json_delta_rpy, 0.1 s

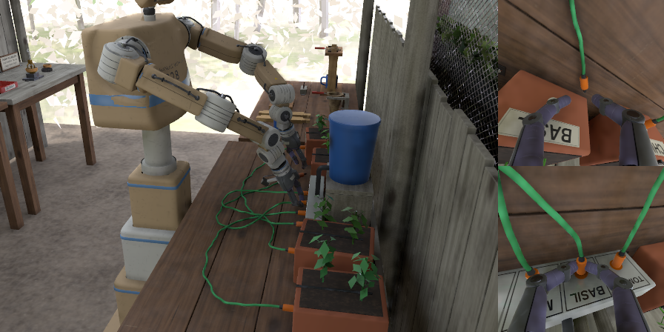R 522 -66 43, 43 26 -87, 0 96 28, 8, tips 0 -12 144, 0 12 145. L 498 203 64, 32 23 -92, -60 80 -1, 32, tips 0 25 146, 0 -24 147. Base. Camera 586 -1469 809, -16 90 -41, 99 17 0

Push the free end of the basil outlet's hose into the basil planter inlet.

{"right": {"grip": 0.00}, "left": {"rotation": {"roll": 0.1, "pitch": 0.0, "yaw": 0.1}, "grip": 0.24}}
